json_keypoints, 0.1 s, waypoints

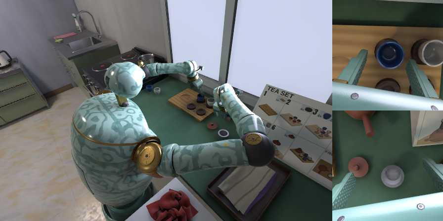R 583 -209 907, 35 6 -94, 17 -99 0, 110. L 694 101 879, 34 -7 -94, -16 -99 1, 64. Base. Camera 13 -567 1519, 40 66 -64, 80 -59 -12
{"right": {"points": [541.7, -216.7, 1019.0, 572.4, -145.2, 906.9, 594.5, -273.2, 906.5]}, "left": {"points": [654.0, 108.9, 991.3, 687.6, 59.1, 879.1, 701.4, 142.4, 878.1]}, "base": [0.0, 0.0, 0.000]}

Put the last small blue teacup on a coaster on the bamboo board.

{"right": {"points": [542.0, -215.4, 1018.7, 572.7, -144.1, 906.5, 594.7, -272.2, 906.3]}, "left": {"points": [630.0, 155.2, 1002.4, 673.0, 113.6, 890.2, 669.8, 197.9, 889.4]}, "base": [0.0, 0.0, 0.001]}
